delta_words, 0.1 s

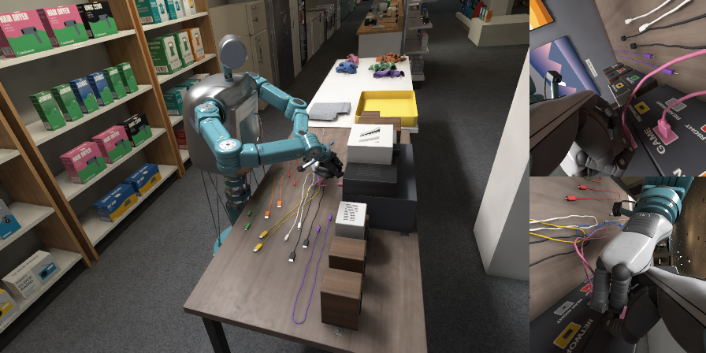R 223 661 1030, 56 81 -19, 25 5 97, 6, tips 18 31 108, 19 60 108, 6 45 62. L 204 654 1030, 86 34 -37, 39 0 92, 0, tips 18 -40 103, 20 -52 106, 6 -44 65. Base. Camera 830, -6 52 85, 99 12 0

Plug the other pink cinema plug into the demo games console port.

R right 6 up 2 near 2 tipaway 0 close 6t503527480i506474478m500500501 L right 3 down 1 near 1 open 1t504477484i505521483m500500500 B500500500
